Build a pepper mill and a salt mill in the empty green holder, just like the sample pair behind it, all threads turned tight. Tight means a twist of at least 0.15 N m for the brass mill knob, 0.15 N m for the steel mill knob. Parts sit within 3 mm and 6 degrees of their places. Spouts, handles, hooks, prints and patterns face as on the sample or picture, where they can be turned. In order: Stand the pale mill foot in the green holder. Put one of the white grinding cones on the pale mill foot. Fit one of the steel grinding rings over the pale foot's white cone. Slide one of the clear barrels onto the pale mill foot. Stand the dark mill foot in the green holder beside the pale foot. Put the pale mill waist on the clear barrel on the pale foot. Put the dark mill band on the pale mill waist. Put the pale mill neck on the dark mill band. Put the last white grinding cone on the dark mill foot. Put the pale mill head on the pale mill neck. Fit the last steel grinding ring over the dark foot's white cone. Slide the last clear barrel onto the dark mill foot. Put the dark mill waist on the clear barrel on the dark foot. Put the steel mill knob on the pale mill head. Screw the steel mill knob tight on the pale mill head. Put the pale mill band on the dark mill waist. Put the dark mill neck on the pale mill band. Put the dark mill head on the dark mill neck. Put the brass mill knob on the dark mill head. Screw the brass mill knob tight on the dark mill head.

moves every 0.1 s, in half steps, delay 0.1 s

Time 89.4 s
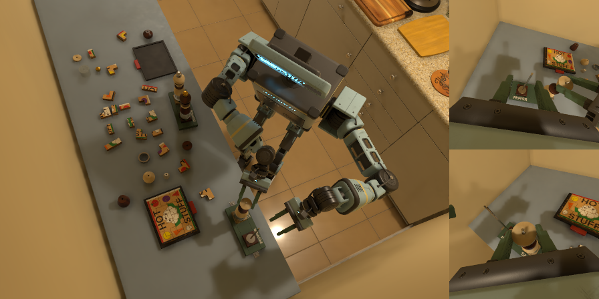C564 R552834343473564428406500535047e518785440 L577815317431564467457500590045e683804361

R502528500500500500514
R500512500
hold
hold
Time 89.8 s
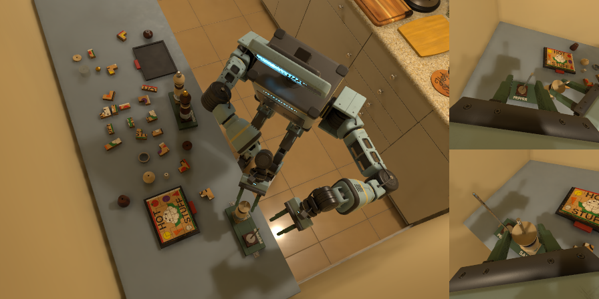C564 R552839343473564428406500535061e518787439 L577815317431564467457500590045e683804361

hold
R500500500
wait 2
R508488523
R514474548500500500509
R503464570
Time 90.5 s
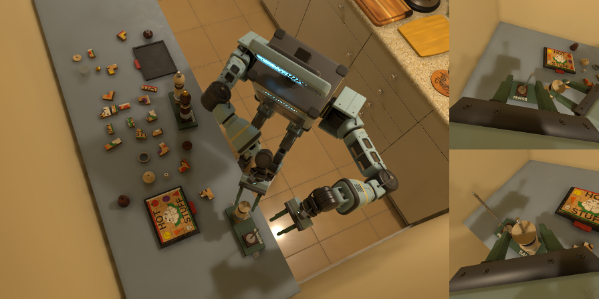C564 R553838346473564428406500535061e516784441 L577815317431564467457500590045e683804361

R485464583e457454544
R458468592e437456561
R435472598502500500500e422464578
R424474602e417474589
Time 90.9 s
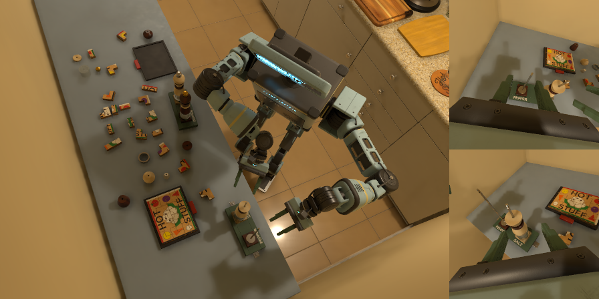C564 R548830364473564428406500535070e503776454 L577815317431564467457500590045e683804361

R422474604e421480598
R424476602e426486605
R429482597e434494606
R446488576e452500587
